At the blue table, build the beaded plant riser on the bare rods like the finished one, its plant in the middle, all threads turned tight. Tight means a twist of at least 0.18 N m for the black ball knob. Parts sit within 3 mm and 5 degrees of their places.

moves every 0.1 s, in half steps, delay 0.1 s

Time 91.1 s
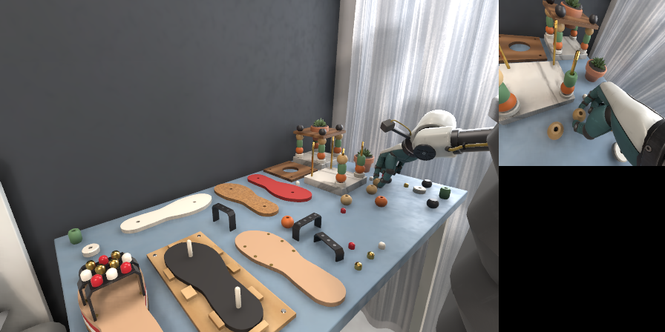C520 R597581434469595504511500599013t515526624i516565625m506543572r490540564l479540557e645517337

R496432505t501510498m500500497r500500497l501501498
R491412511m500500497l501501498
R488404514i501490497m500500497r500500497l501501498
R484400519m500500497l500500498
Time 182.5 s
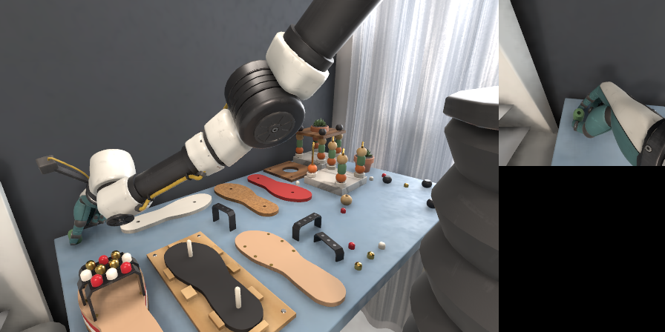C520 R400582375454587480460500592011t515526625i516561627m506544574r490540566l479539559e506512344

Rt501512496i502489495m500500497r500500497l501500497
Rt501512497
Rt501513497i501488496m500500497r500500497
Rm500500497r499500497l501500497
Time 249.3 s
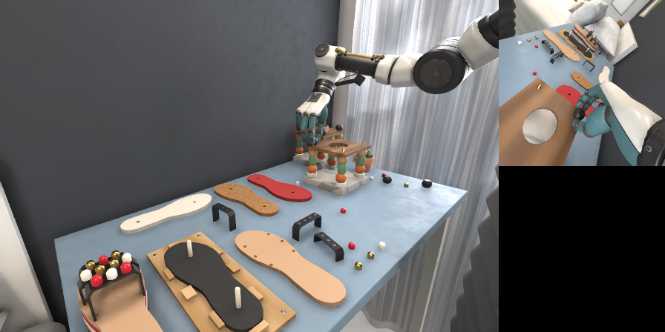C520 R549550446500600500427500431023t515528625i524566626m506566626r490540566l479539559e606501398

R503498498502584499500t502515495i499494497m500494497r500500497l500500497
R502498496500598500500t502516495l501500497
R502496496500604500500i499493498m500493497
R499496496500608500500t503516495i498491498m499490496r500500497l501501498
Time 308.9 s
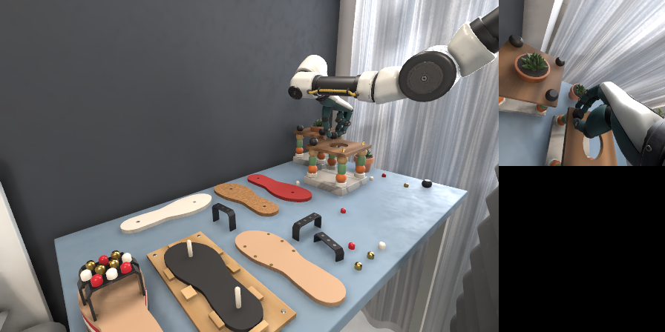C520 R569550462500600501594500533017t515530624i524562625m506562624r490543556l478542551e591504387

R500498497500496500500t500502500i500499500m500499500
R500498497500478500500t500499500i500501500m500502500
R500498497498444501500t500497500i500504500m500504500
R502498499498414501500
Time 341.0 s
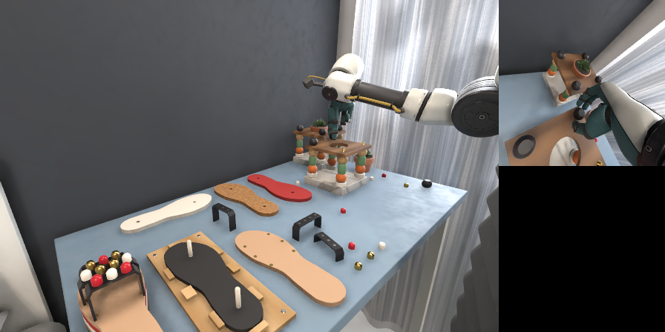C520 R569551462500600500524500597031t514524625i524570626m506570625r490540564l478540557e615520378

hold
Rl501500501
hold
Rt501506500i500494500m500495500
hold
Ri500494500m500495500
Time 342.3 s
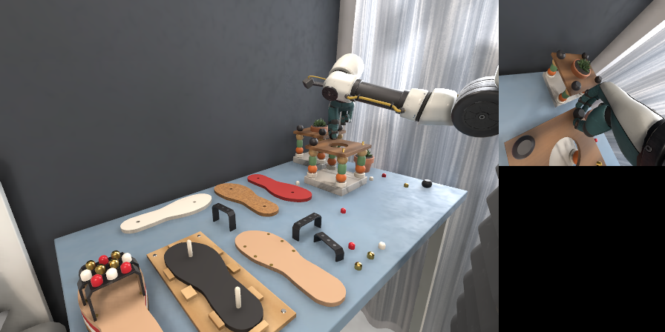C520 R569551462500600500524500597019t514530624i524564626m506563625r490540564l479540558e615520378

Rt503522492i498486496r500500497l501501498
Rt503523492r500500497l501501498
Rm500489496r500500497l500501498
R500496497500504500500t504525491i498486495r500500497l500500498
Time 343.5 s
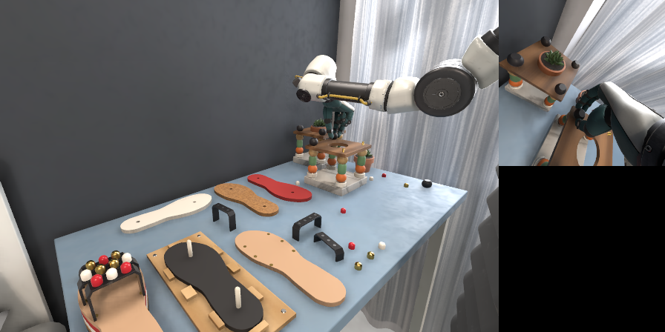C520 R569551463500600500579500561017t510531624i523562625m507564625r490541557l478542551e598511383

R500496497500542500500t512531487m499485493
R500496497500518500500
hold
hold
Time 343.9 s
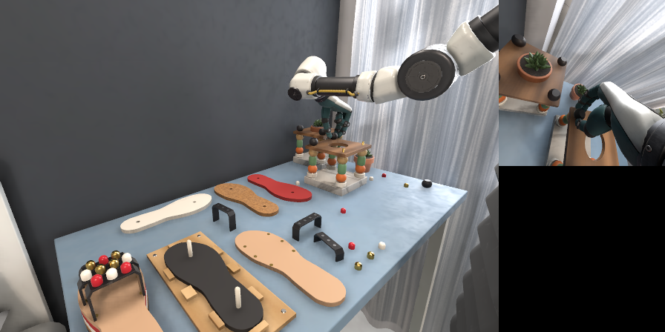C520 R569551463500600501594500534017t510531624i523562625m507564625r490543556l478542551e591503387

R502496496500498500500t510524492i498489496m499487495
R502496496500488500500t503508498i499496499m500496499
R502498496500458500500t500499500i500501500m500501500
R502498496500428500500t500497500i500503500m500503500
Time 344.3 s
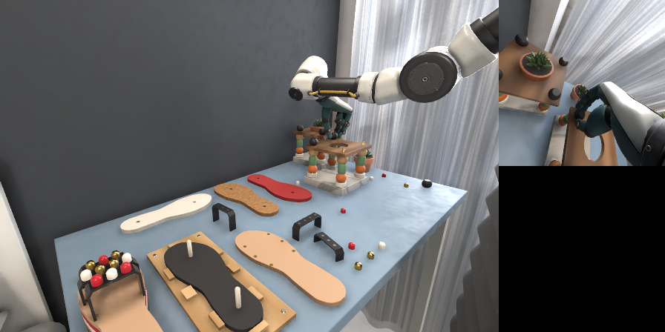C520 R569551463500600500592500540019t510530624i523562625m507565625r490543556l478542551e592504386

R501498494500408500500t500496500i500505500m500505500
R501496494500406500500t502494500i500506500m500507500r500498504l500499501
R502494496500436500500t503495500i500506500m500503500r500499503l500498505
R500494497501474502500t504498500i500503500r500498507l500499504
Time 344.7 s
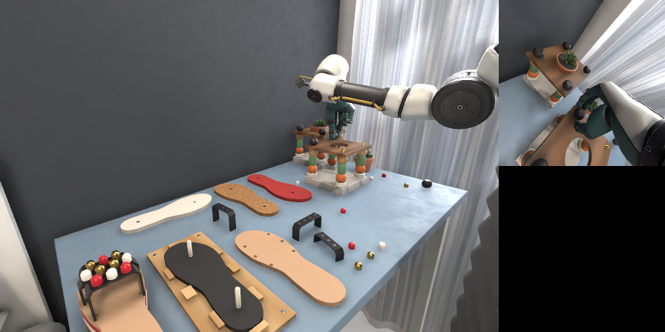C520 R569551462500600500552500585030t511524624i524569626m507571625r490542558l478541552e605517380

R499496498501494502500l500499503
Ri500499500r500500504l500500502
Rr500500502
Rr500500502l501500502
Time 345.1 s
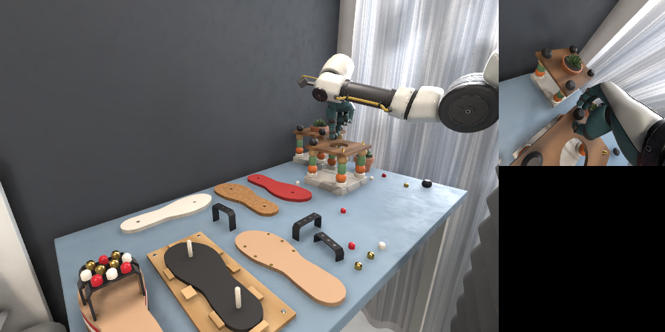C520 R569551462500600500547500588032t514523624i524570626m507570625r490541563l478540556e609518379

hold
Rr500500502l500500502
Rl500500502
Rt501504500i500495500m500495500l500499502
R499498498
Rt500504500i500494500m500495500
Rt500503500i500494500m500495500
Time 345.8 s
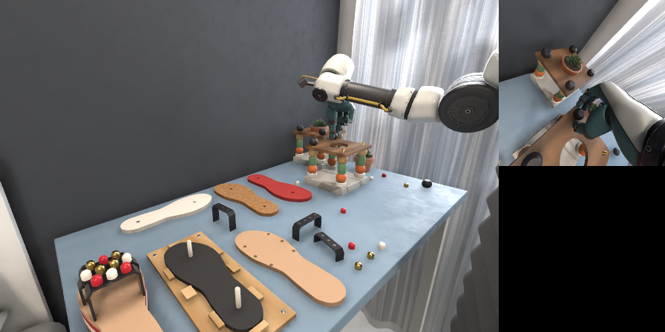C520 R569551462500600500547500588025t515526624i524566626m507567625r490541566l478539560e609518379

Rt500503500i500494500m500495500
Rt500504499i500497499m499498499
Rt501516496i499493497m499493497r500500497l501501498
R499496496t503527490i498488495m499488494
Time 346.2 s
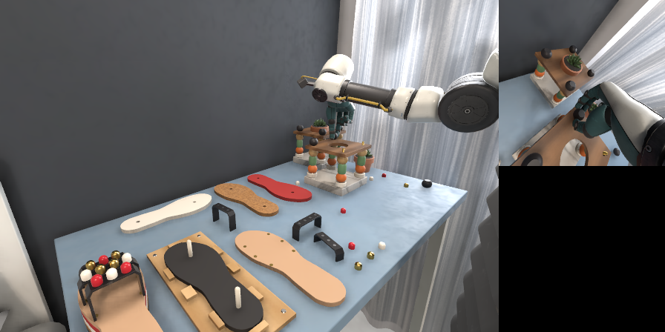C520 R569551463499600500547500588021t515528624i524563626m506564626r490541566l478539560e609518379

Rt503529488i497485494m499486493r500500497l501500497
Rt503529488i497484494m499484493r500500497l501500497
Rt503528489r500500497
Rr500500497l500500498
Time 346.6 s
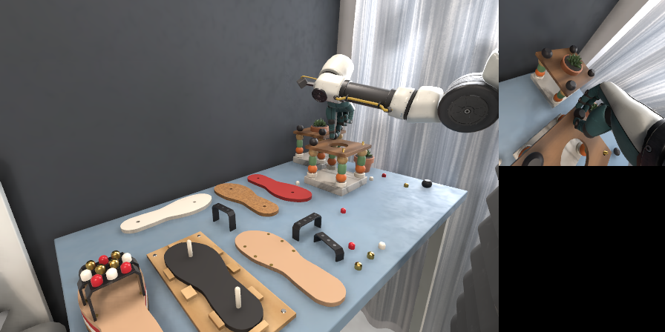C520 R569551462499600500547500588017t515530624i523562625m505563625r490541562l479539556e609518379

Rr500500497l500500498
R500496497500504500500
R500496497500524500500r500501497l500501498
R500496497500550500500
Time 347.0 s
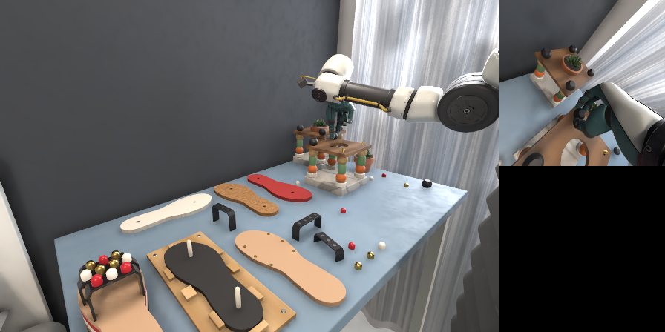C520 R569551462499600500550500587017t515530624i523562625m505563625r490540559l479539554e608518379

R499496498499566498500
R499496498499570498500r499501498l500501498
R500496497500568500500
R502496496500566500500t511528489i498487495r499501499
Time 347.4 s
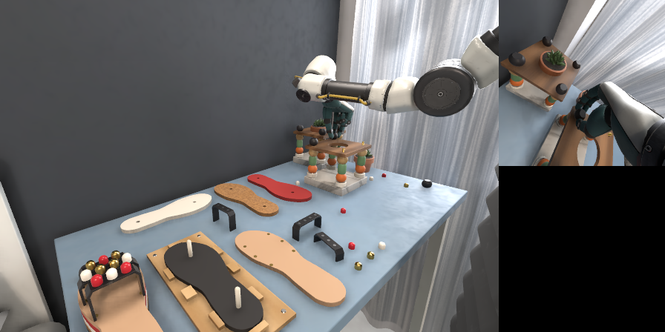C520 R569551463500600500582500557016t508531623i524560625m505564625r490542557l479541552e598511383

R502494493500546500500
Rt514528489r500501500l500501500
R501494494500504500500
hold
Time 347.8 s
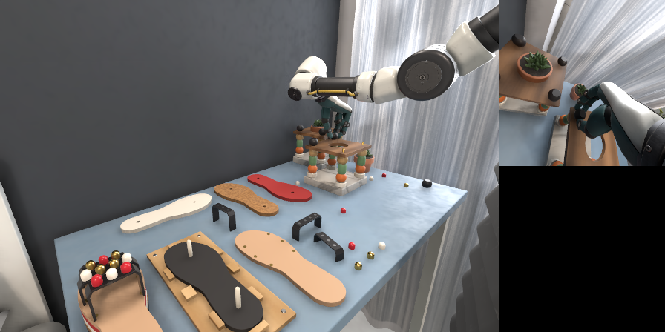C520 R569551463500600500594500534015t508531623i525559624m505564625r490542556l478542551e591503387

Rt515528489m500484493
hold
hold
R500496497500498500500t509516495i497493497m500491496
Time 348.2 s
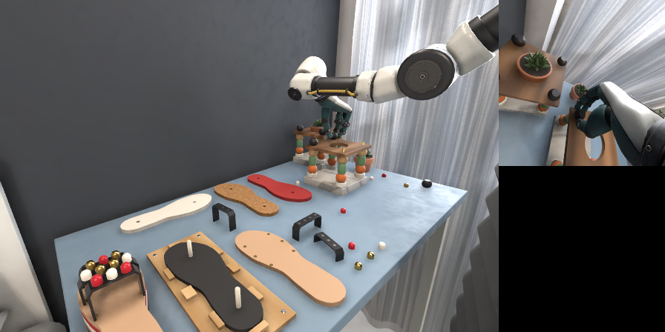C520 R569551463500600500594500534015t510531623i525559625m506564625r490543556l478542551e591503387

R500496497500490500500t500502500i500499500m499499500
R501496494500460500500t499498500i500502500m499502500
R501498494501426502500t500496500i500503500m499504500
R504498495501406502500t501494500i500507500m500506500r500499502l500499501
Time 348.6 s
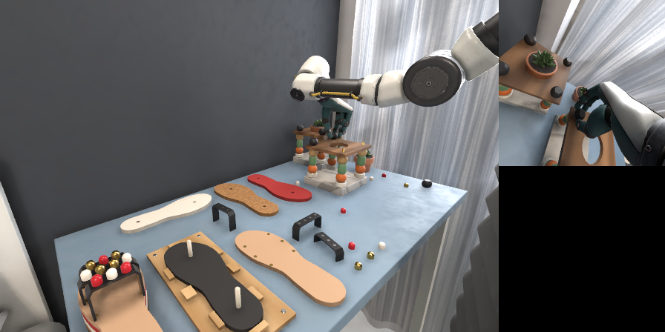C520 R569551463500600500589500545018t509530624i526561625m506565626r490543556l478542551e593506385

R502496496500406500500t504494501i500508500m501506500l501498503
R500494497502438499500t505496501i498508500m501502500r500498506l501498506
R500496497502474499500t504499501i498503501r500499504l500499503
R499498498500494500500i499500500l500500502
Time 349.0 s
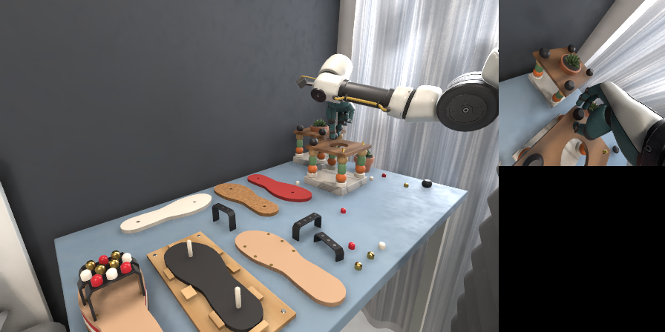C520 R569551462500600500548500588033t513523624i525571625m506571625r490541560l478540555e608518379

R499496498t501501500r500500502l500500502
Ri500499500
Rr500500502
Rr500500502l501500502
Rr500500502
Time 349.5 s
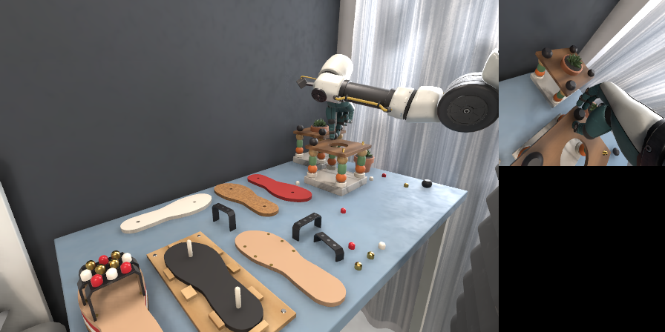C520 R569551462500600500547500588031t514524624i524570626m506570625r490541563l478540558e608518379

Rr500500502
Rt501505500i500494500m500495500l500499501
hold
Rt500505500i500494500m500495500
Rt500502500i500494500m500495500
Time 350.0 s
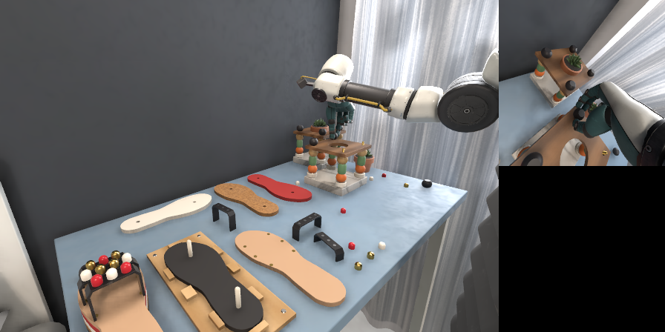C520 R569551462500600500547500588024t515527624i524565626m506567625r490541566l478539560e608518379

Rt500499500i500499500m500495500
Rt500501499i499497499m500499499
Rt501513497i499493498m500496498r500500499l501500499
Rt502523493i498488496m499492496r500500497l501500497
Rt502523493i498488496m499490496
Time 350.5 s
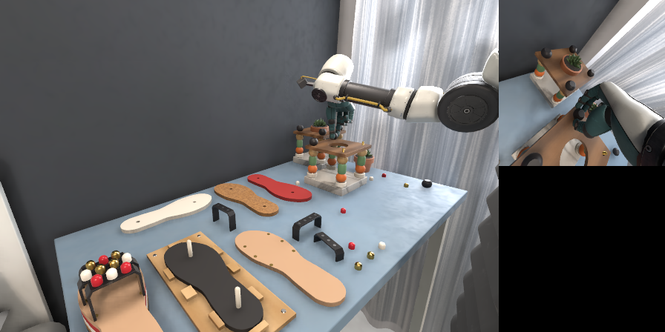C520 R569551463500600500547500588021t515528624i524563626m506564625r490541566l479539560e608518379

Rt503522493i498487496m499489496r500500497l501500497
Rr500500497l501501497
hold
Rr500500497l500500498
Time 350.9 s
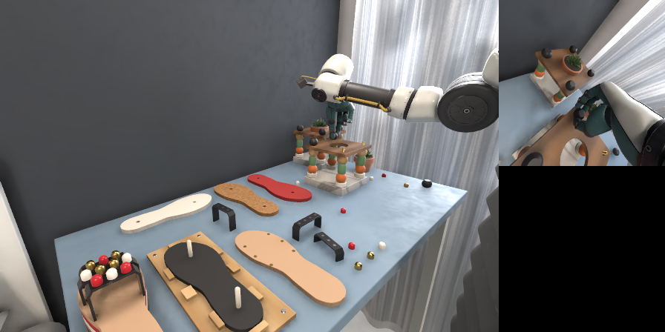C520 R569551462500600500547500588017t514530624i525562626m505563625r490540561l479539555e608518379

Rl500500498
R500498497500512500500r500501497l500500498
R500498497500538500500
R499498498500560500500t504525491i497487496m500489495l500501498
R499498498500570500500t506528489i496486495m500487494r499501498
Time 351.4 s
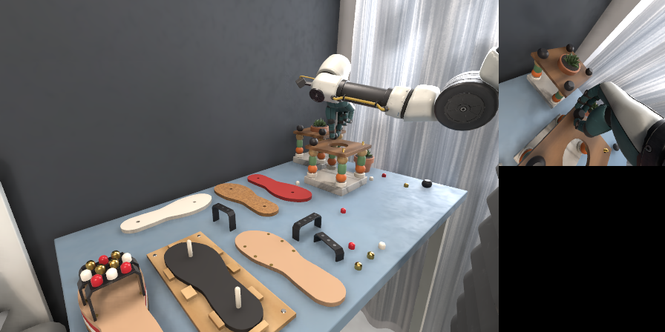C520 R569551463500600500556500583017t513530624i525561626m505563625r490541558l479540553e605517380

R500498497500568500500t509531487i496485494m500484492
R502498496500568500500t512530488r500501499l500501499
R504498495500558500500i498487495m499482492r500501499
R502498493500532500500t513529488
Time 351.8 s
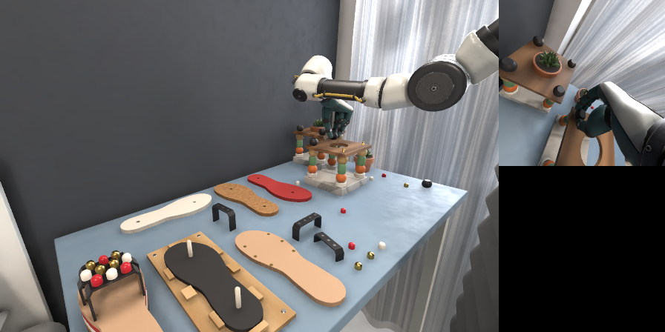C520 R569551463500600501588500547016t509531623i524559625m507565626r490542556l478541551e594507385

hold
Rt515529488
hold
hold
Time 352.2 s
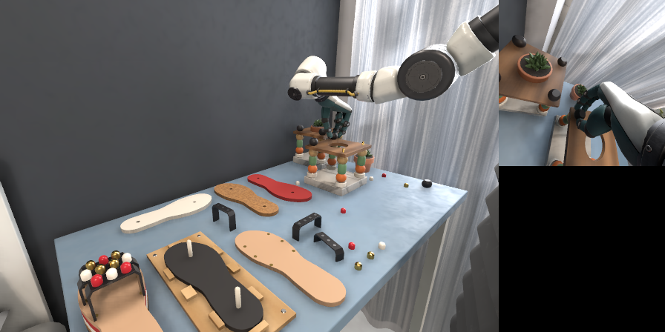C520 R569551463500600501594500534014t508532623i525558625m506564625r490543556l478541551e591503387

R502498496t509517495i497493497m499490496
R502496496t500502500i500499500m500499500
Rt500498500i500502500m500502500
R501492494t500496500i500504500m500504500
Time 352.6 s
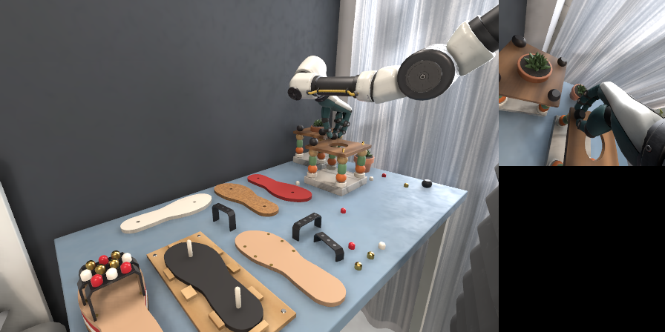C520 R569551463500600501594500534017t508530624i525559625m506565626r490543556l478541551e591503387

R499478496t502492500i501511500m500509500r500499502l500499501
R495464494500496500500t505479500i500523500m500519500r500499504l500499504
R483456490500484500500t505483501i498522500m500514500r500498508l501498504
R471460484500470500500i498512500r500499506l501499505
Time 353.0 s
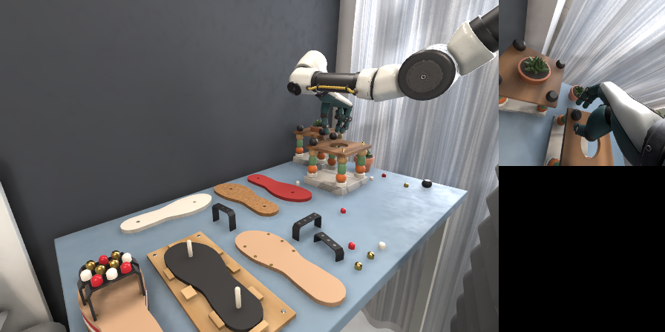C520 R568546462500600500593500536046t511517624i526576625m506579626r490541558l478540553e591503387

R455464479500456500500t502498500l500500502
R443470472500444500500t502500500r500500502l500500502
R438474469500440500500r500500502l500500502
R438478469500438500500r500500502
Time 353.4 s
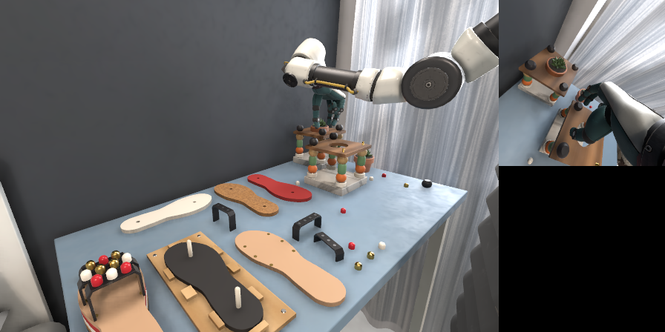C520 R558540458500600500576500565057t514511624i524583625m506583626r490541564l478540557e590507382

R439486470500438500500r500500502l500500502
R438496469501436502500
R438510469501438502500l501500501
R436522467501438502500
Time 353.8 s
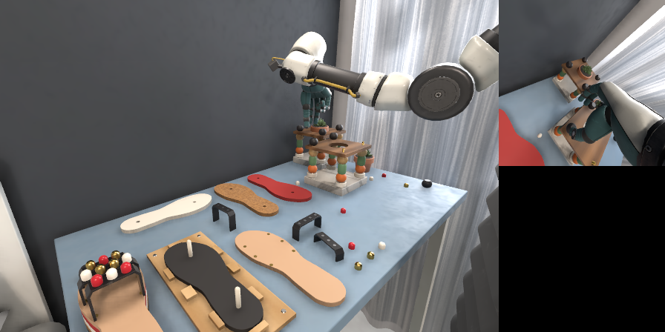C520 R547538453500600500546500589057t515511624i524583625m506583626r490540566l478539559e589512374

R435534468500438500500
R438542469500438500500
R438548469501438502500
R438550469501438502500
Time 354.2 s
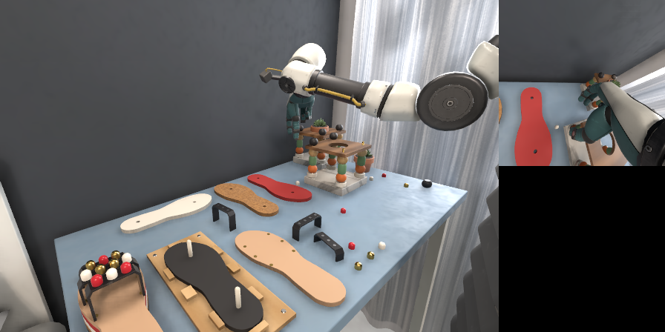C520 R534545446501600500503500600057t515511624i524583625m506583626r490540566l479539559e589515367

R438550469500438500500
R436550470500436500500
R438550469500438503500
R438548469500438503500
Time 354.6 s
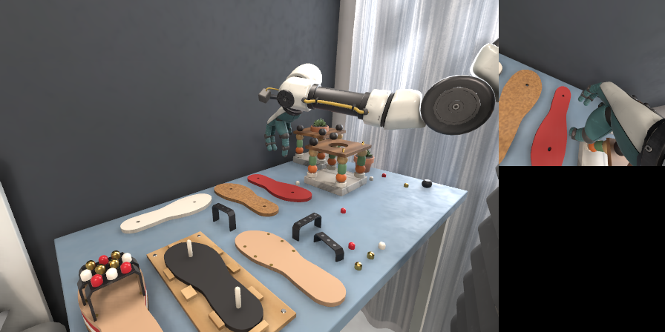C520 R521556440501600500459500591057t515511624i524583625m506583626r490540566l479540559e589517363

R439546470500442503500
R446542473500446500500
R460532479500460500500
R473518487500474503500
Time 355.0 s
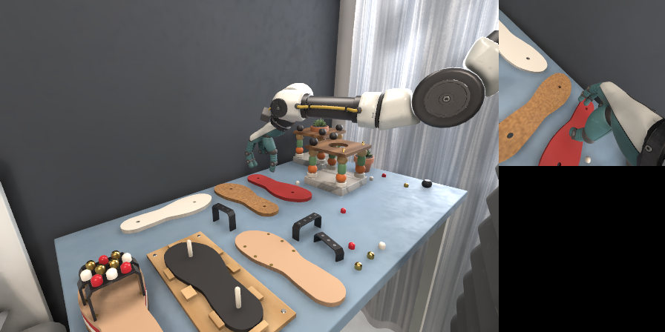C520 R507567434501600500423500564057t515511624i524583625m506583626r490540566l479540559e585514364

R487506492500486503500
hold
hold
hold
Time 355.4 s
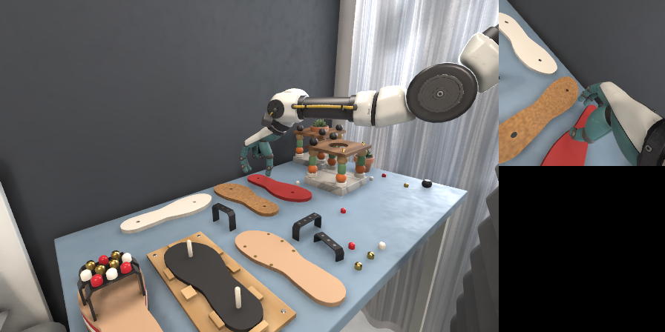C520 R504569433500600500417500556057t515511624i524583625m506583626r490540566l479539559e583512366

hold
hold
R502498499
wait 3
B501502503
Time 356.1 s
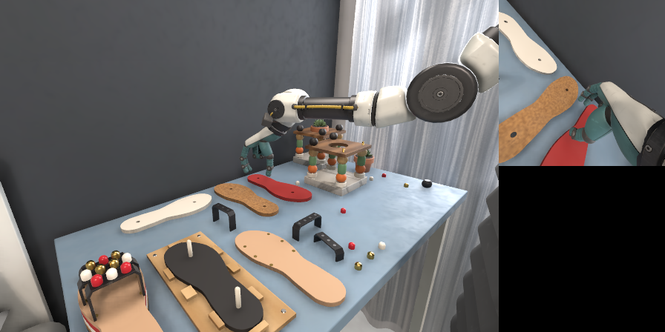C520 R505569433499600500418499557057t515511624i524583625m506583626r490540566l479540559e583512366

B504507514
B508514529
B512522544
B515528555
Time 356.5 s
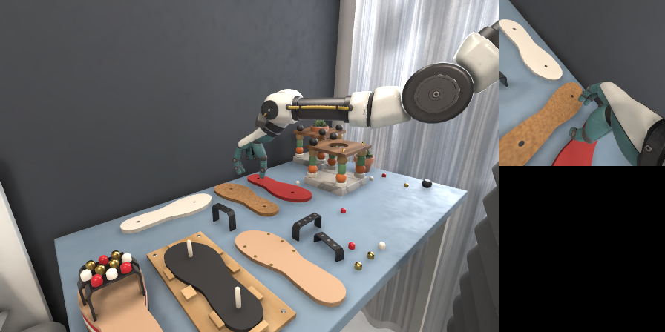C520 R497569427499600500415499553057t515511624i524583625m506583626r490540566l479539559e577512363

R495498496 B517532564
B518535569
B518536570
B518535570
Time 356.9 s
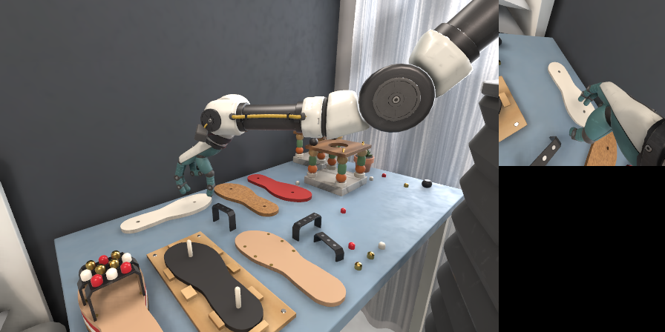C520 R460570396500600500407500536057t515511624i524583625m506583626r490540566l479540559e552512349

B516532564
B514527555
R506496501500500500500 B511522543
B508515530
